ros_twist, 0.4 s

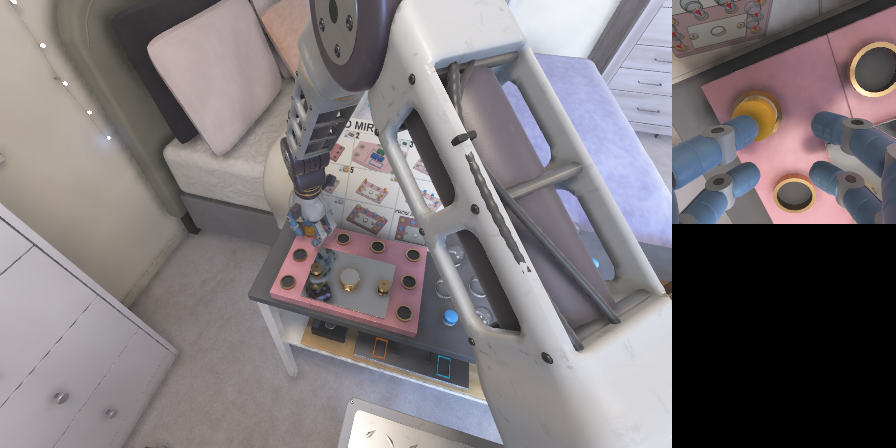R 697 406 64, 2 2 -100, -35 -94 -3, 33, tips 18 -24 145, 18 25 146, -18 25 146, -18 -25 147. Base. Camera 246 211 673, 62 18 -76, 28 -96 0

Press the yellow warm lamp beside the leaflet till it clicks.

twist: {linear: {x: 0.003, y: -0.002, z: 0.037}, angular: {x: 0.00, y: 0.00, z: 0.00}}
gripper: {position: 0.052}
thumb: {thumb_x: 0.001, thumb_y: -0.028, thumb_z: 0.003}
index: {index_x: 0.000, index_y: 0.016, index_z: 0.000}
middle: {middle_x: 0.000, middle_y: 0.020, middle_z: 0.001}
ring: {ring_x: 0.000, ring_y: -0.017, ring_z: 0.000}
cmd_vel: {linear: {x: 0.000, y: 0.000}, angular: {z: 0.000}}
